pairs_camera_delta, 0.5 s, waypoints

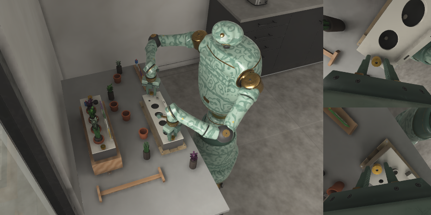R -67 -96 1939, 0 68 73, 98 15 -14, 38. L 62 167 1684, 1 70 71, 69 -52 50, 38. Base. Camera 1438, 0 -69 -72

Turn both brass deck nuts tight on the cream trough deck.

R: position x=+0 y=-1 z=+1 rotation rx=+0.1 ry=-24.0 rz=-25.2 | L: position x=+0 y=+1 z=-1 rotation rx=-0.7 ry=-44.1 rz=-45.1
